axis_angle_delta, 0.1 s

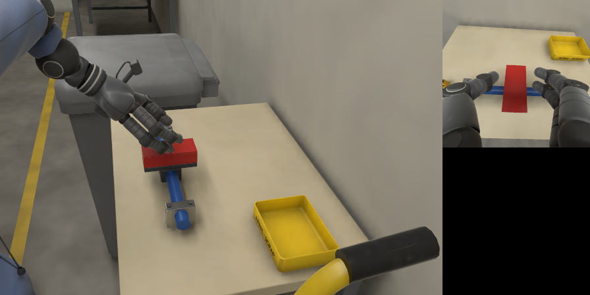R 777 -175 957, 74 8 -66, 11 -99 0, 70, tips 0 -47 176, 15 45 178, -15 45 178. Base. Camera 774 -934 1420, 14 82 -56, 99 -13 5

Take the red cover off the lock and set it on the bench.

position: 0.0 0.0 -0.3; rotation: 0.26 0.38 0.89 0.2; gripper: 7.4; thumb: 0.0 -0.2 0.0; index: 0.0 0.3 0.0; middle: 0.0 0.3 0.0
